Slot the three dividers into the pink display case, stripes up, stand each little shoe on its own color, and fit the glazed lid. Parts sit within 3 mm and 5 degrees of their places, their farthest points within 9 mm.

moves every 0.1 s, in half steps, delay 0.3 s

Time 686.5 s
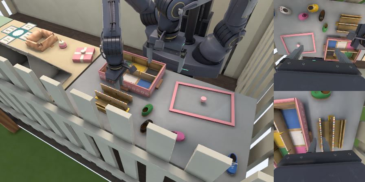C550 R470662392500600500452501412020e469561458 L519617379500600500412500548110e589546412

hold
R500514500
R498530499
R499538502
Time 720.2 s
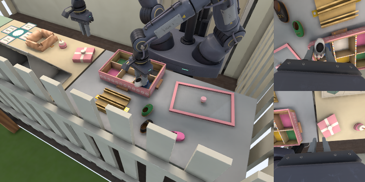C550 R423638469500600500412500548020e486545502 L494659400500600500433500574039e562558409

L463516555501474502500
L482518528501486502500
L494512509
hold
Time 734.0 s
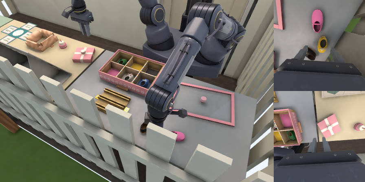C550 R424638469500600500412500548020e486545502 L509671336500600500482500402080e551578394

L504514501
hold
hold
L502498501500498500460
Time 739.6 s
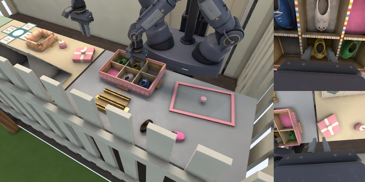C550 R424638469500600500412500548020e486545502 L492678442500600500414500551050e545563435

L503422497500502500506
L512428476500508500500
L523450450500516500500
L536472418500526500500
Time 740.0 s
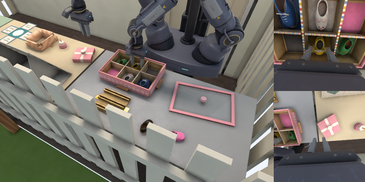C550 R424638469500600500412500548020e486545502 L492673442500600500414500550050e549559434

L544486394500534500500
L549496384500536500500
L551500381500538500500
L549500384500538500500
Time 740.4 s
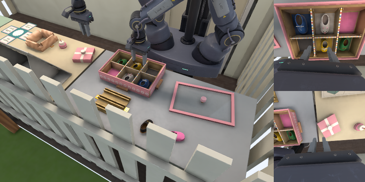C550 R424638469500600500412500548020e486545501 L496660432500600500420500560056e558554427

L551500381500540500500
L549500384500538500500
L549500383498538499500
L551502383498538499500
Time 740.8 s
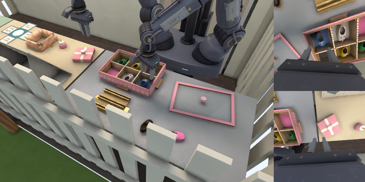C550 R424638469500600500412500548020e486545501 L505659406500600501440499580056e568553412

L550500387498538499500
L550500381499540502500
L549500383499540502500
L551502383498538499500
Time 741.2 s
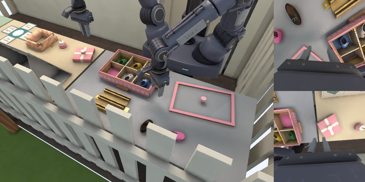C550 R424638469500600500412500548020e486545502 L514660384500600501462499592056e577556399

L548506388498538499500
L543516398500534500500
L537526414500528500500
L521532450498518499500
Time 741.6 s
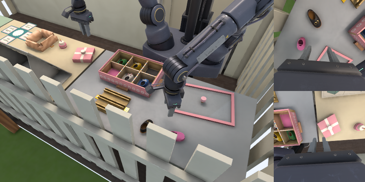C550 R424638469500600500412500548020e486545502 L524660358499600501490499599056e584561388

L509532480
L503520497
hold
hold
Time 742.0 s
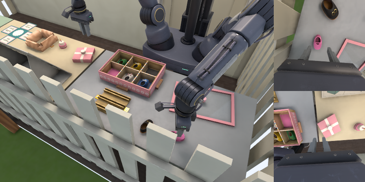C550 R424638469500600500412500548020e486545502 L532665337500600501514499599056e587569380

L501498502
hold
L504508499
L507520496
L505538497500498500500
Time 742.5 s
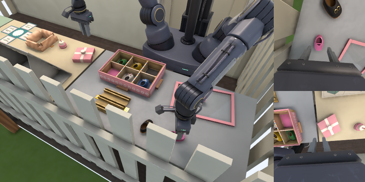C550 R424638469500600500412500548020e486545502 L533668336500600500514500599056e586571379

L502550499
L502544501
L504532501
L502514501
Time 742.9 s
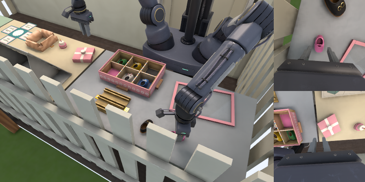C550 R424638469500600500412500548020e486545502 L533672336500600500513500599056e586573377

hold
hold
L502498501499500502480
hold
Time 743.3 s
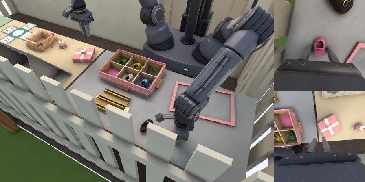C550 R424638469500600500412500548020e486545502 L533680336500600500513500599056e584576375

hold
hold
hold
hold
hold
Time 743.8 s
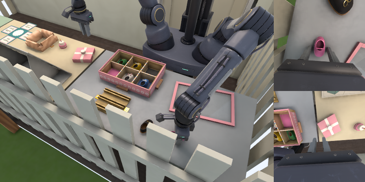C550 R424638469500600500412500548020e486545502 L533680335500600500513500599054e584576375

hold
L501482502500500500496
L501462502
L499436504
L495420511500496500500
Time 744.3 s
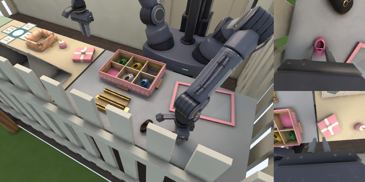C550 R424638469500600500412500548020e486545502 L533680335500600500513500599039e584576375

L474424537500488500500
L450444566501478498500
L434468586501470498500
L428486595500466500500
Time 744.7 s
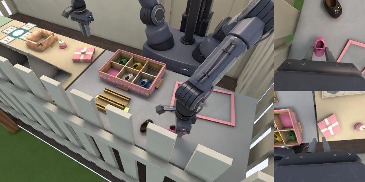C550 R424638469500600500412500548020e486545502 L532666337499600500511500599039e587570379

L424496600502466501500
L424498602502464501500
L423498604500464500500
L424496600499464502500
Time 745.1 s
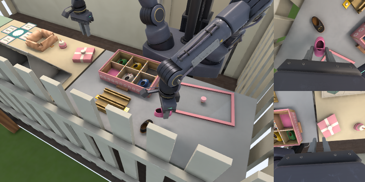C550 R424638469500600500412500548020e486545502 L520660353500600500491500600039e580564388

L422496602499464502500
L422496602500464500500
L424496600502464501500
L424496600501464502500
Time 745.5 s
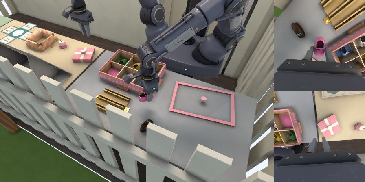C550 R424638469500600500412500548020e486545502 L501659378500600500462500593039e567562397

L424496600499464502500
L424496602500464500500
L424496602500464500500
L425498598499466502500
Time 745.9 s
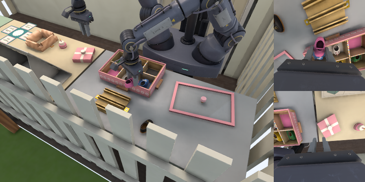C550 R424638469500600500412500548020e486545502 L484659400500600500439500579039e554563409

L430504594499468502500
L439510583501470502500
L459516555502480501500
L478518529500490500500
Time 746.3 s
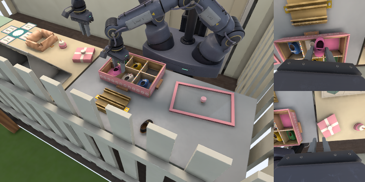C550 R424638469500600500412500548020e486545502 L467659422500600500421500561039e541569424

L493512513499494502500
hold
hold
hold
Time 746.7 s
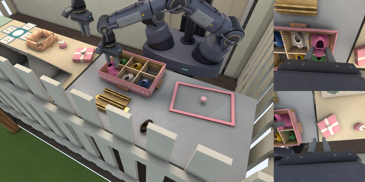C550 R424638469500600500412500548020e486545502 L459662433501600500413500550039e533577432

L502516501
L502536501
L504556501
L504564501
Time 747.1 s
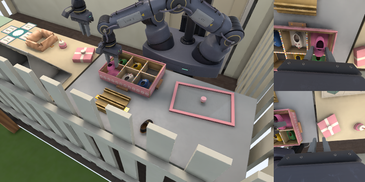C550 R424638469500600500412500548020e486545502 L459663433500600500413500549039e533577433

L502554499
L502532499500500500511
L502514501
hold
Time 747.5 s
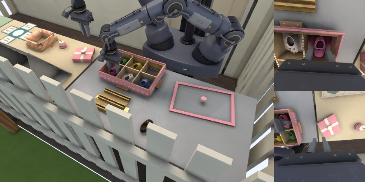C550 R424638469500600500412500548020e486545502 L459674433500600500413500549039e531582433

hold
hold
hold
hold
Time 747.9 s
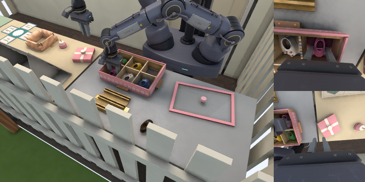C550 R424638469500600500412500548020e486545502 L459678433500600500413500549049e529584432

hold
L502484501
L502466501
L502440501
L505424497500500500506
L513430483500502500500
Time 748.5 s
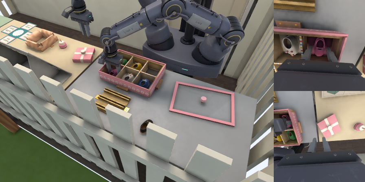C550 R423638469500600500412500548020e486545502 L459676433500600500413500549050e530583432

L522448462500504500500
L538470431500506500500
L549482405500508500500
L557492393500510500500
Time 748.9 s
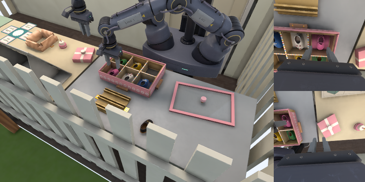C550 R424638469500600500412500548020e486545502 L461662430500600500413500550050e534577432

L559498393500510500500
L556500395500510500500e539488436
L557500391500510500500
L556500395500510500500
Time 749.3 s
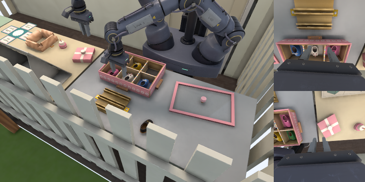C550 R424638469500600500412500548020e486545502 L470659410500600500417500555056e541570421

L558500397498510499500
L559500393498510499500
L557500391500510500500
L557502393500510500500
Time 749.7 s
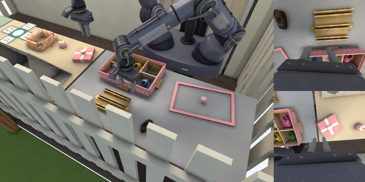C550 R424638469500600500412500548020e486545502 L480660390500600501421499561056e550568408

L555506399500510500500
L551516408500508500500
L542526424498506499500
L526532455498504499500
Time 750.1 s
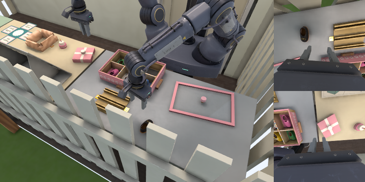C550 R424638469500600500412500548020e486545502 L494660363500600500426500567056e557569397

L510530484
L503518497
L502504501
hold
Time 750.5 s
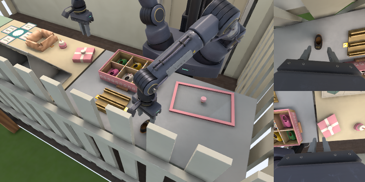C550 R424638469500600500412500548020e486545502 L500665350500600500429500570056e561574388

hold
L508508500500502500500
L513518499500504500500
L511538499
L504550501
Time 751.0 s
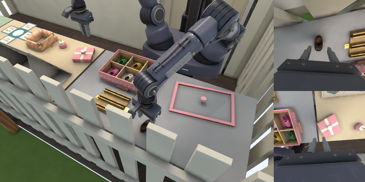C550 R424638469500600500412500548020e486545502 L500668350500600500429500570056e560575388

L502546501
L502530501
L502514501
hold
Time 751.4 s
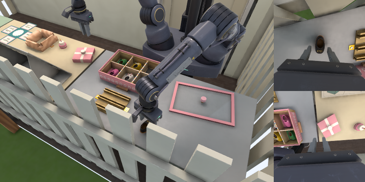C550 R424638469500600500412500548020e486545502 L502675349500600500430500572056e559578386

hold
L504498501500502500480
hold
hold
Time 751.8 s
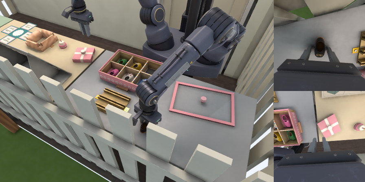C550 R424638469500600500412500548020e486545502 L502680349500600500430500572056e558580385

hold
hold
hold
L502500501499500502496
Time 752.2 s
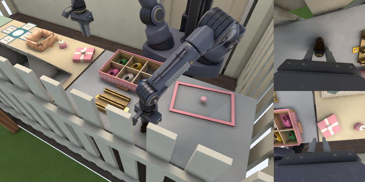C550 R424638469500600500412500548020e486545502 L502680349500600500431500572039e558580385

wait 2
L502482501
L501462502
L503436505500498500500
L504420516
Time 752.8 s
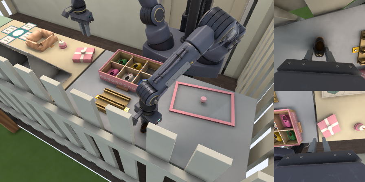C550 R424638469500600500412500548020e486545502 L502680349500600500431500572039e559580385

L506424547500496500500
L511444584500492500500
L515466609500490500500
L516484620502490499500
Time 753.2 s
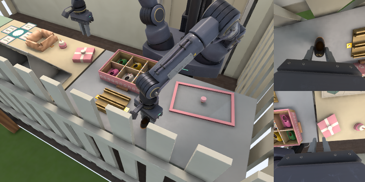C550 R424638469500600500412500548020e486545502 L502668350500600500430500572039e562574388

L517494626502488499500
L517496626500488500500
L517496626500488500500
L517496626502488501500
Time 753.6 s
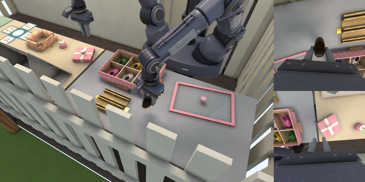C550 R424638469500600500412500548020e486545502 L505660372500600500426500567039e567561400

L517496626502490501500
L515496624500490500500
L515502619500490500500
L516508607502490501500
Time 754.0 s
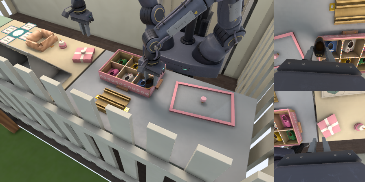C550 R424638469500600500412500548020e486545501 L508659400500600500420500560039e569552413

L511514575502492501500
L506518541
L504512517
hold
